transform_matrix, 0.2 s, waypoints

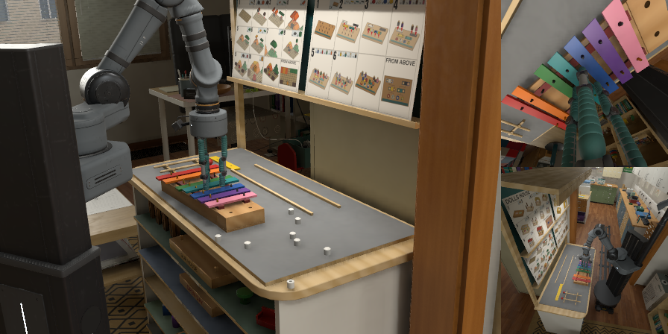R 413 -131 78, 0 1 -100, -57 -82 0, 41. Base. Camera -839 -883 586, 85 43 -31, 44 -90 -4
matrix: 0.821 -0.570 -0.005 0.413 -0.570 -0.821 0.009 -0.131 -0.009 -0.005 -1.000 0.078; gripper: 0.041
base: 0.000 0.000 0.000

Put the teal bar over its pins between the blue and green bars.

matrix: 0.821 -0.570 -0.005 0.413 -0.570 -0.821 0.010 -0.131 -0.010 -0.005 -1.000 0.078; gripper: 0.052
